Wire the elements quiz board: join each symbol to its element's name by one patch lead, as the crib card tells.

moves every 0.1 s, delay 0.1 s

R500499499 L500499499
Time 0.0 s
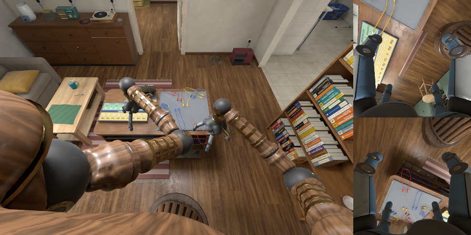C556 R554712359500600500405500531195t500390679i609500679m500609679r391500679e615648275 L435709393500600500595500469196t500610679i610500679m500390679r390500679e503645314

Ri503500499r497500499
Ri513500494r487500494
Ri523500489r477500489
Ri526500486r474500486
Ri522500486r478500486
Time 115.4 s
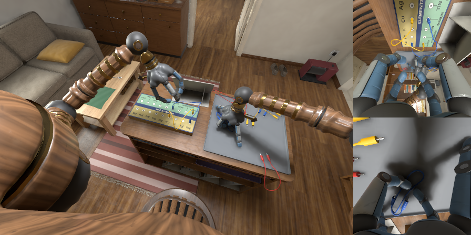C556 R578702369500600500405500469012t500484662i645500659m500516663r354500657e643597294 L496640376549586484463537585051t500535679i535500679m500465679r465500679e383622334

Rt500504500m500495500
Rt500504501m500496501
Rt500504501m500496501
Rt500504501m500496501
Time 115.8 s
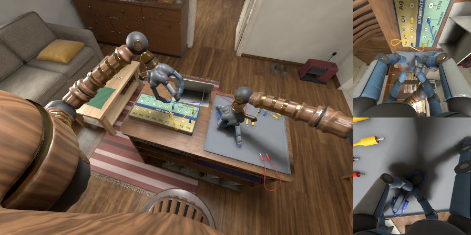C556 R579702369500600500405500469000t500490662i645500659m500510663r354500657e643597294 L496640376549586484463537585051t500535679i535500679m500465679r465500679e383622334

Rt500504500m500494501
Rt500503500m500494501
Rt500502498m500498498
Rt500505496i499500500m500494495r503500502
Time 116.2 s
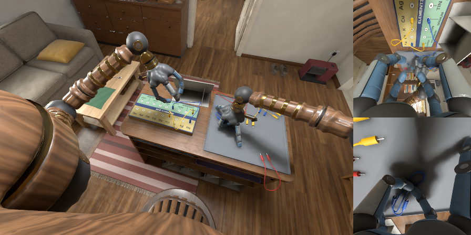C556 R578702369500600500405500469000t500491665i645500659m500507665r354500657e643597294 L496640376549586484463537585051t500535679i535500679m500465679r465500679e383622334

R501504499t500507494i496500503m500491492r507500506
R500502499t500508495i492500506m500490493r508500506
R500496498500500501500t500507495i493500505r508500506 L500500498
R500489498i494500504r508500506 L499500498501501500500
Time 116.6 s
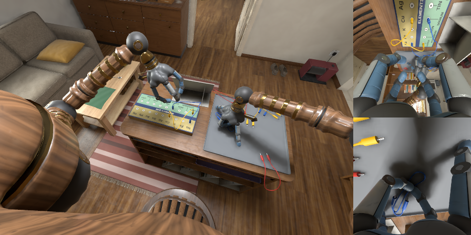C556 R578702369500600500405500469000t500492664i636500666m500508664r361500663e643597294 L496640376549586484463537585051t500535679i535500679m500465679r465500679e383622334

R499477500501502501500i496500503r508500505 L499500498
R499465500501504502500r508500505e506483500 L499499498500500500500
R498456500500504502500i502500498r508500505e506479501 L500499498
R496451502500504502500r508500505e505478502
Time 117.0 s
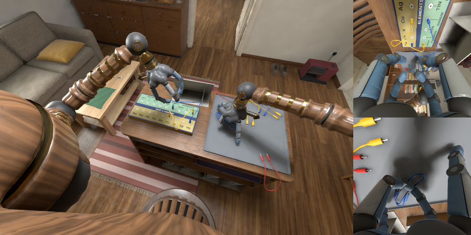C556 R578690369498600501404498473000t500492664i628500672m500508664r371500669e646590292 L496641376549586484464536586051t500535679i535500679m500465679r465500679e383622333

R495449502499505502500r508500505e504477503
R496447502499505503500r509500504e504476502
R496446502499505503500i505500497r507500504e504475501
R497447501499505502500r506500503
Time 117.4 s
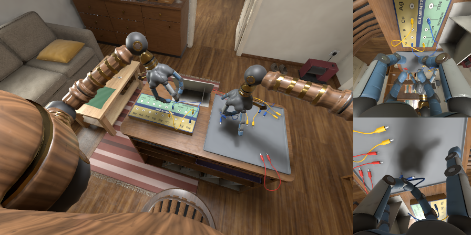C556 R576667370495600501402495480000t500492664i624500674m500508664r381500675e649578292 L496641376549586484464536586051t500535679i535500679m500465679r465500679e383622333

R497447500500505502500
R497447500500505503500e502478500
R498447500499505503500e501475501
R497447500499505502500e499475503
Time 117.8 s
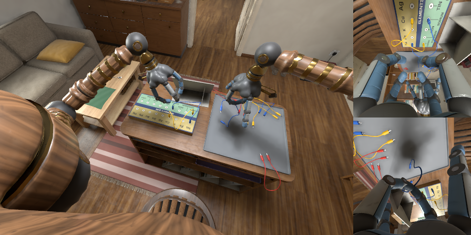C556 R574644371491600502401492488000t500492664i629500671m500508664r385500677e650568292 L496641376549586484464536586051t500535679i535500679m500465679r465500679e383623333

R497447500499505502500e498476502 Le502501502
R497447500500505503500e497476503
R497447499500504503500e497477502
R497447499499504502500e497476501
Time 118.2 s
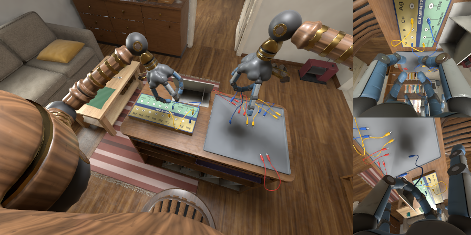C556 R573621371488599502401488496000t500492664i629500671m500508664r385500677e650557291 L496641376549586484464536586051t500535679i535500679m500465679r465500679e383623333

R495448499499505502500e495475502
R494447499500505502500e494476503
R492448498500505503500e493476503
R490449497499505503500e491475504
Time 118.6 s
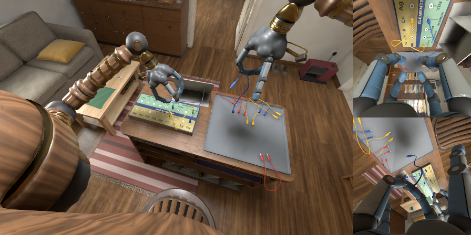C556 R570597371485599503401485503000t500492664i629500671m500508664r385500677e648544291 L496641376549586484464536586051t500535679i535500679m500465679r465500679e383622333

R486450497500505502500e488476507
R480453497500505502500e486477509
R470462496500505503500e482479513
R460472497500505503500e479484517
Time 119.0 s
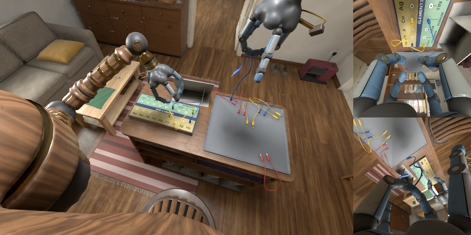C556 R562575370482598505402482512000t500492664i629500671m500508664r385500677e643533294 L496641376549586484464536586051t500535679i535500679m500465679r465500679e383622333

R453485499500505502500e476489521
R450497500500504502500e475494523
R451504501500504503500e475499523
R453507503500505503500e475501522
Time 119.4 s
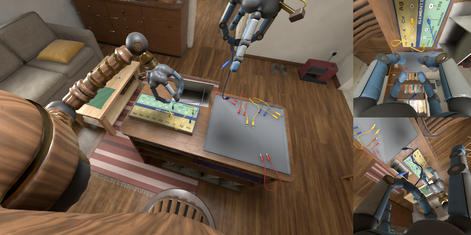C556 R541571370480598505404479519000t500492664i629500671m500508664r385500677e632529303 L496641376549586484464536586051t500535679i535500679m500465679r465500679e383622333

R457507504500504503500e475503522
R461506504501504502500e476502520
R466506505501504502500e478502517
R469504506501503502500e480504515
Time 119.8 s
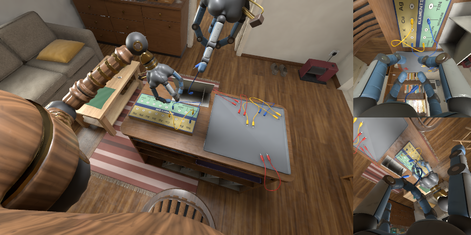C556 R522574373478597507406477525000t500492664i629500671m500508664r385500677e621528312 L496641376549586484464536586051t500535679i535500679m500465679r465500679e383622333

R476503505501502502500e483503512
R481502503500502502500e486502509
R488500502
R493500501
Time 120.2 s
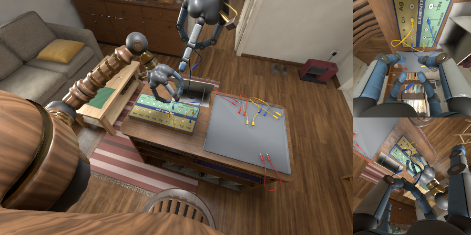C556 R511575376476597507408475529000t500492664i629500671m500508664r385500677e615528316 L496641376549586484464536586051t500535679i535500679m500465679r465500679e383622333

R498500499501500501500
hold
R501499498
hold
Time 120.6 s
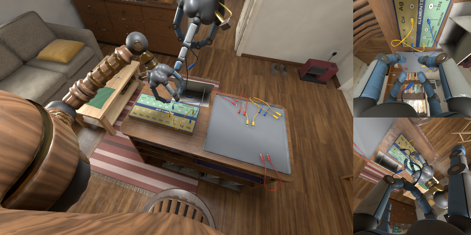C556 R510575376475596508408474529000t500492664i629500671m500508664r385500677e614529316 L496641376549586484464536586051t500535679i535500679m500465679r465500679e383622333

hold
hold
hold
hold
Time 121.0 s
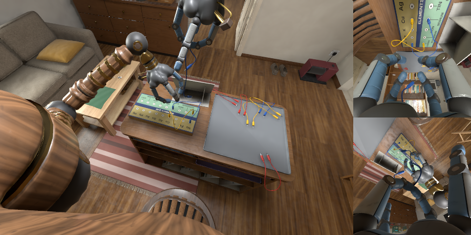C556 R510575376475596508408474529000t500492664i629500671m500508664r385500677e614529316 L496641376549586484464536586051t500535679i535500679m500465679r465500679e383622333

hold
hold
hold
hold
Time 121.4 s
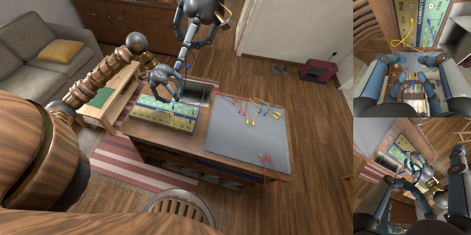C556 R510575376475596508408474529000t500492664i629500671m500508664r385500677e614529316 L496641376549586484464536586051t500535679i535500679m500465679r465500679e383622333

hold
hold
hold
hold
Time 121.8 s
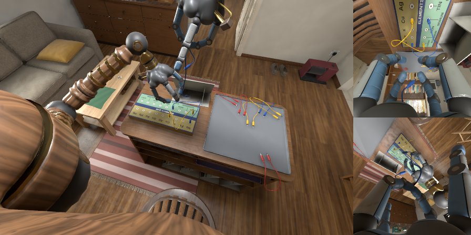C556 R510575376475596508408474529000t500492664i629500671m500508664r385500677e614529316 L496641376549586484464536586051t500535679i535500679m500465679r465500679e383622333

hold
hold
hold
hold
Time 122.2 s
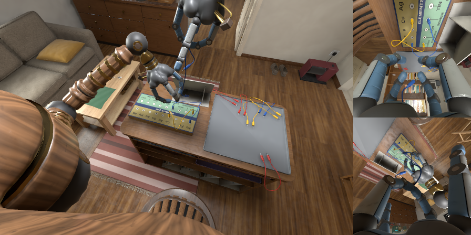C556 R510575376475596508408474529000t500492664i629500671m500508664r385500677e614529316 L496641376549586484464536586051t500535679i535500679m500465679r465500679e383622333

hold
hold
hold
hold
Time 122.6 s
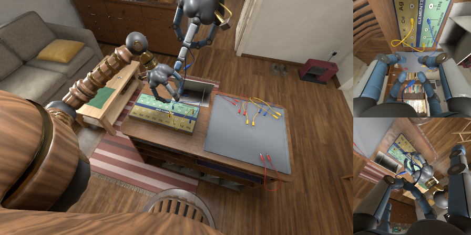C556 R510575376475596508408474529000t500492664i629500671m500508664r385500677e614529316 L496641376549586484464536586051t500535679i535500679m500465679r465500679e383622333

R501499498500502500500 L500498499501500498500
R501499498500504500500 L498497498502500495500
R501499498500508500500 L496496497503500491500
R500499498500511500500 L495495497505499488500
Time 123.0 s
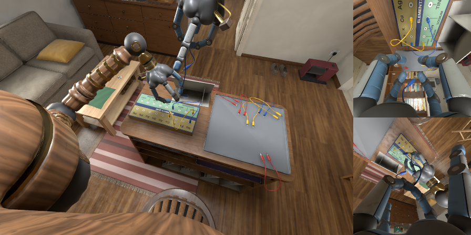C556 R510575376475596509409474533000t500492664i629500671m500508664r385500677e614528315 L496640376553583486466537587051t500535679i535500679m500465679r465500679e381626328

R500499498500513500500e499491497 L495495496505499486500e494525467
R501499498501515500500 L495495495505500485500
R501499497501516500500e499500501 L496494495505500486500
R501499497500516500500e498509505 L497494496505499486500
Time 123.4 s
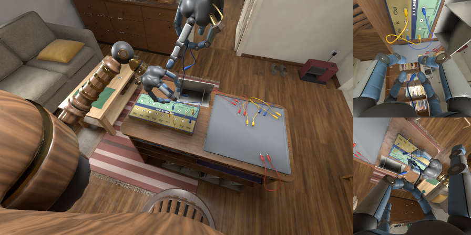C556 R510576376478596515419474552000t500492664i629500671m500508664r385500677e615525314 L494638375570571493473536589051t500535679i535500679m500465679r465500679e381638313

R501499499500516500500 L498495496505499485500
R501500499500516500500 L499495495505500485500
R500499497500514500500e496504504 L500494494505500486500
R500499497500511500500e497513507 L501495494505500488500
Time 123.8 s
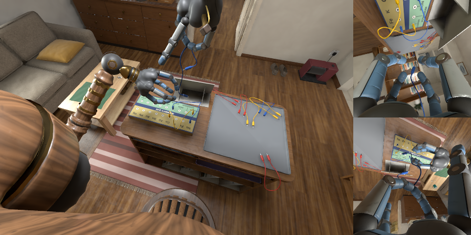C556 R510576376482597519434474570000t500492664i629500671m500507664r385500677e614525315 L493635374584553498480534592051t500535679i535500679m500465679r465500679e386651298

R501499499500508500500 L501496496504499491500
R501499499501505500500 L501497498502499493500
L501498498501500496500
R501499498500501500500
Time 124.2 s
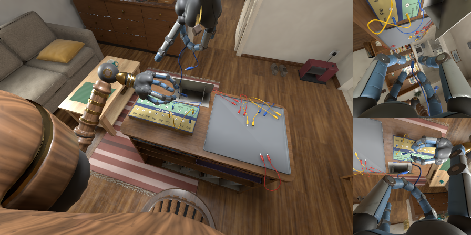C556 R510575376484596522442473577000t500492664i629500671m500507664r385500677e613526316 L494633373591542502484532593051t500535679i535500679m500465679r465500679e391657291

hold
hold
hold
hold
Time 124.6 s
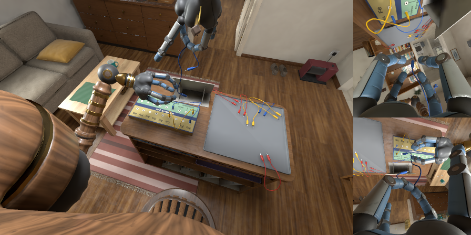C556 R510575377485596521443474578000t500492664i629500671m500507664r385500677e613526316 L494633373591541501484532594051t500535679i535500679m500465679r465500679e391657291

R501499497
hold
hold
hold
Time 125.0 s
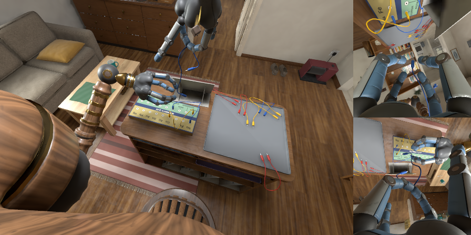C556 R510575376485596521443474577000t500492664i629500671m500507664r385500677e613526316 L494633373591542501484532593051t500535679i535500679m500465679r465500679e391657291

R501499498
L505500497498498499500t500495500i495500500m500505500r505500500
L513503495495495498500
L521504495492492496500t500495500i495500500m500505500r505500500
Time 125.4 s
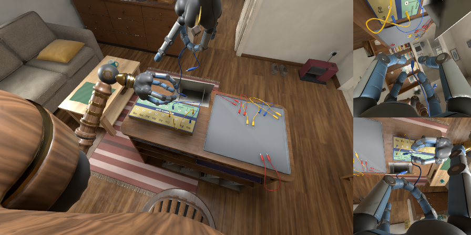C556 R510575376485596521443474578000t500492664i629500671m500507664r385500677e613526316 L495633372591540502482534592046t500533679i533500679m500467679r467500679e394659289

L525503496490490495500t500498499i497500499m500503499r504500499e523515486
L523501496491491495500t500495498i492500497m500508497r508500497e521513488
L516500497493493496500t500499499i498500499m500502499r502500499
L509499498496496498500t500497499i495500498m500505498r505500498
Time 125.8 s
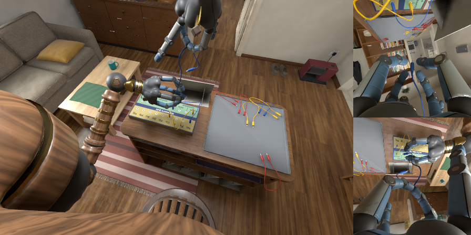C556 R510576376484596521443474578000t500492664i629500671m500507664r385500677e613526316 L505635371593534510474548584035t500527678i527500677m500473677r474500677e403666283

L504499499t500495498i493500497m500507497r507500497
Lt500494497i492500496m500508496r508500496
Lt500503502i505500503m500495503r495500503
Li508500504r492500504
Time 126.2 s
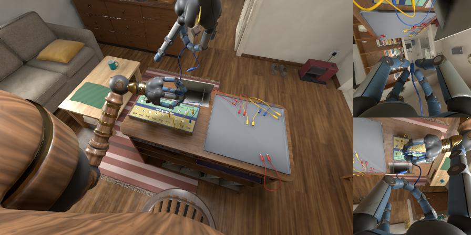C556 R510575376485596521443474578000t500492664i629500671m500507664r385500677e613526316 L507635371594534511472550582023t500523675i520500674m500480674r480500674e404666283

Lt500501503i503500504m500497504r497500504
L502499499t500497501i498500501m500503501r503500501
Lt500495500i496500500m500505500
Lt500495500i495500500m500505500r505500500
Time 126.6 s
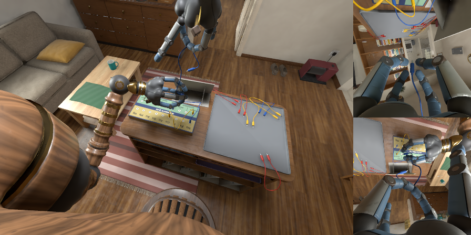C556 R510575376484596521443474577000t500492664i629500671m500507664r385500677e613526316 L507634372594534511472550582030t500525679i525500679m500476679r476500679e404666283

Lt500495500i495500500m500505500r505500500
Lt500495500i495500500m500505500r505500500
Lt500495500i495500500m500506500r506500500
Lt500495500i495500500m500506500r506500500
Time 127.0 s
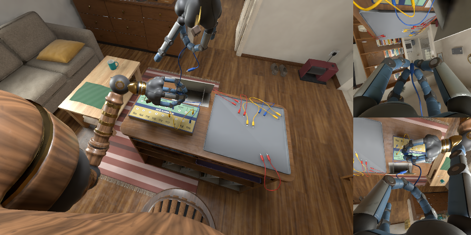C556 R510575376485596521443474578000t500492664i629500671m500507664r385500677e613526316 L507634372594534511472550582018t500519679i520500679m500481679r481500679e404666283

Lt500495500i495500500m500506500r506500500
Lt500495500i494500500m500506500r506500500
Lt500500499i497500499m500502499r506500499
Lt500496497i493500496m500507496r507500496
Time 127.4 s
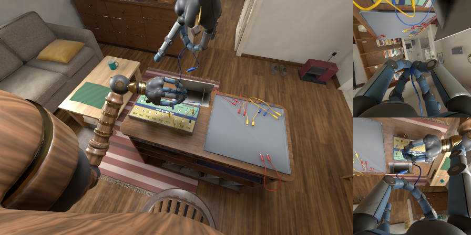C556 R510575376485596521443474578000t500492664i629500671m500507664r385500677e613526316 L507634372594534511472550582009t500514680i516500680m500485681r486500680e404666283

Lt500488493i483500489m500518489r517500489
Lt500481489i473500482m500527482r526500482
Lt500480488i471500480m500529480r528500480
hold
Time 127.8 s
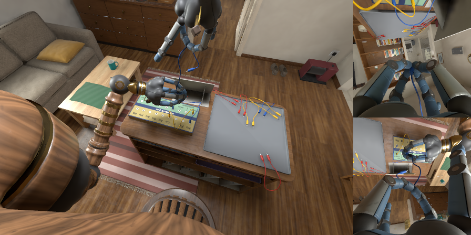C556 R510575376485596521443474578000t500492664i629500671m500507664r385500677e613526316 L507634372594534511472550582006t500513678i514500679m500487679r489500679e404666283

hold
hold
hold
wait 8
R503503498500499501500 L499502500500500503500
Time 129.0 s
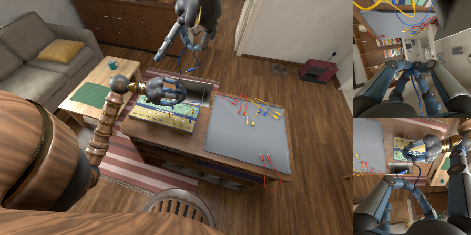C556 R510575376485596521443474578000t500492664i629500671m500507664r385500677e613526316 L507634372594534511472550582006t500512678i514500679m501487679r489500678e404666283

R505509497501497501500 L498505501500501506500
R508516496502495502500 L498511501499502510500
R510521496502494503500 L498516501499502513500
R511524496502492504500 L498517501500503515500
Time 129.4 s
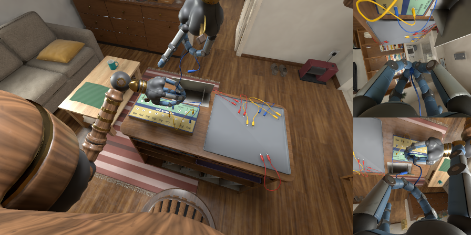C556 R513582375480596522438470573000t500492664i629500671m500507664r385500677e619533315 L505640373588547508467547582006t500512678i514500679m501487679r489500678e398661290

R512526496503492504500 L498518501500503516500
R512526495503493504500e522527492 L498519501499503516500
R511525495503493504500e522525490 L499519501499503515500
R511526495502492504500e519527491 L499519500500503516500
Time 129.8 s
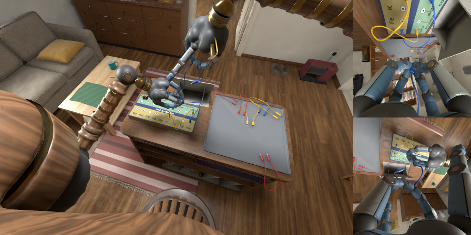C556 R517594374472593524432463563000t500492664i629500671m500507664r385500677e629544311 L504650374575566503461540583006t500512678i514500679m501487679r489500678e391652302

R512526495502492504500 L499519500500503516500
R512526495503492504500 L499519500499503516500i471501479r526499481
R512526495503492504500 L500520500499503516500
R512526496502493503500 L501520500500503516500
